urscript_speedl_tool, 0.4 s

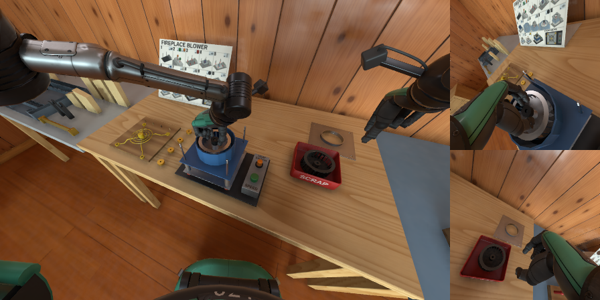R 350 252 275, 0 100 0, 62 0 78, 20, tips 15 23 125, 15 71 126, 6 43 74, -10 40 66, -21 39 60. L -37 337 342, 1 100 2, 70 0 -72, 33, tips 15 -23 124, 24 -71 125, 6 -71 126, -10 -40 66, -21 -39 59. Base. Head 4 41. Camera 480, -1 75 66, 100 1 0

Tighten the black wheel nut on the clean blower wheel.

speedl(in_tool([0.000, 0.000, 0.000, 0.00, 0.00, 0.00]), a=5) # right
rq_move(203) # right
set_thumb([0.000, 0.000, 0.000]) # right
set_index([0.000, 0.000, 0.000]) # right
set_middle([0.000, 0.000, 0.000]) # right
set_ring([0.000, 0.000, 0.000]) # right
set_little([0.000, 0.000, 0.000]) # right
speedl(in_tool([0.000, 0.002, -0.001, -0.01, 0.01, -0.91]), a=5) # left
rq_move(168) # left
set_thumb([0.000, 0.000, 0.000]) # left
set_index([0.000, 0.000, 0.000]) # left
set_middle([0.000, 0.000, 0.000]) # left
set_ring([0.000, 0.000, 0.000]) # left
set_little([0.000, 0.000, 0.000]) # left
set_base([0.000, 0.000, 0.000])
set_head([0.00, 0.00])
